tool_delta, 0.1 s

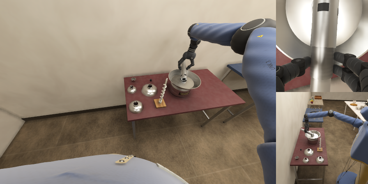R 478 550 828, 1 100 2, -98 0 21, 43, tips 0 -33 176, 15 32 178, -15 32 178. Base. Camera 768, 0 75 67, 100 0 0

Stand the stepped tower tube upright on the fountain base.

R503499477500491500485t500522493i500483495m500482495 B500500500
